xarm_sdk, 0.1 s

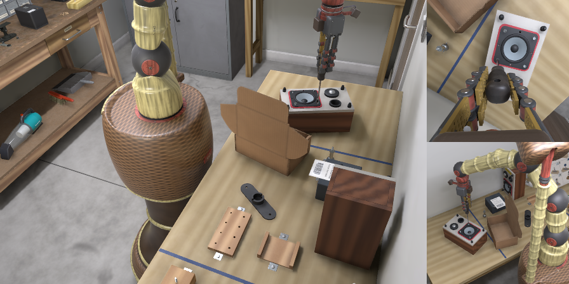R 526 270 274, -1 -1 -100, -62 78 0, 29. Base. Camera 692 -876 935, -35 66 -66, 91 41 -7
arm.set_servo_cartesian([526.4, 270.2, 274.2, -179.9, -0.7, -141.4])
arm.set_gripper_position(188)
base.move(0.0, 0.0, 0.0)

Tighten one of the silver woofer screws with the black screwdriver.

arm.set_servo_cartesian([525.8, 269.9, 271.9, -180.0, -0.7, -141.4])
arm.set_gripper_position(134)
base.move(0.0, -0.1, 0.0)
